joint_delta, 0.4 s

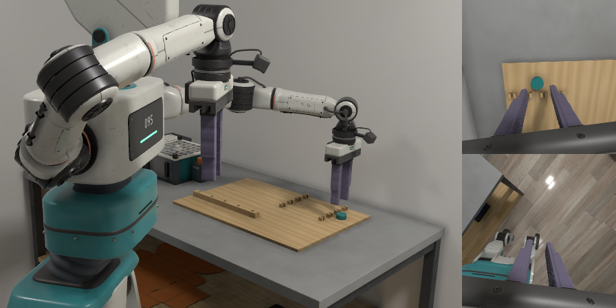R joints 136 44 -98 113 -50 100 -110, 330 -174 1189, 0 0 -100, 0 -100 0, 26. L joints 87 56 -92 57 -89 86 -24, 538 501 921, -1 0 -100, -42 -91 1, 44. Torso joints 390. Base. Camera 589 -1196 1521, -21 94 -27, 98 22 2

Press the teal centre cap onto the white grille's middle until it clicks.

R499500500499500500500500 L495485501478499494488500 B500500500
